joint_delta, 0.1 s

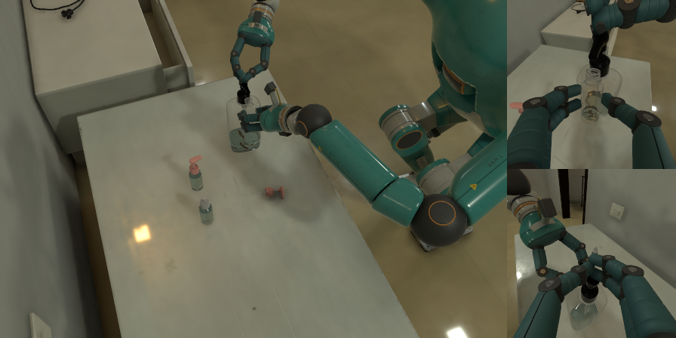R joints 55 80 -9 115 104 -32 52, 618 -183 680, 54 76 -36, 84 -52 17, 0, tips 0 -4 145, 12 4 146, -12 5 146. L joints 107 45 -63 97 70 -40 88, 617 -127 602, 27 -76 -59, -96 -28 -9, 25, tips 0 21 145, 12 -21 146, -12 -21 146. Torso joints 133. Camera 886 600 1455, -20 -55 -81, -94 35 0

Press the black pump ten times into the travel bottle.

R490480489491492503479500t500502499i500498499m500498499 L500499500497502501498485t500486495i500512496m500511497
